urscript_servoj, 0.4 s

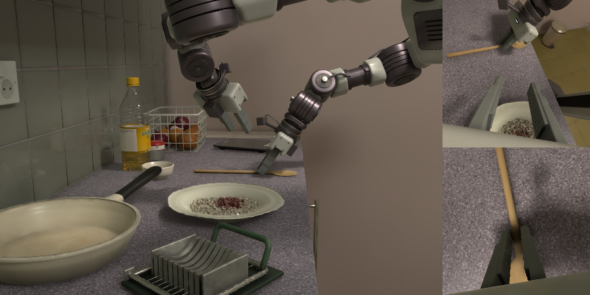R joints 60 1 -89 68 -39 -30 -98, 556 163 4, 35 42 -83, 79 -61 3, 17. L joints 19 77 -26 112 -56 15 -131, 431 303 159, 26 -63 -73, -93 -37 0, 40. Torso joints 892. Camera -456 853 318, 86 -48 -19, -49 -87 -1
servoj([1.0419, 0.0141, -1.5607, 1.1864, -0.6833, -0.5320, -1.7167]) # right
rq_move(214) # right
servoj([0.3379, 1.3353, -0.4615, 1.9509, -0.9814, 0.2567, -2.2900]) # left
rq_move(156) # left
set_torso([0.892])

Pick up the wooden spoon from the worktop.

servoj([1.0878, 0.0338, -1.5141, 1.2783, -0.7891, -0.5714, -1.6337]) # right
rq_move(254) # right
servoj([0.3342, 1.3384, -0.4603, 1.9539, -0.9776, 0.2569, -2.2886]) # left
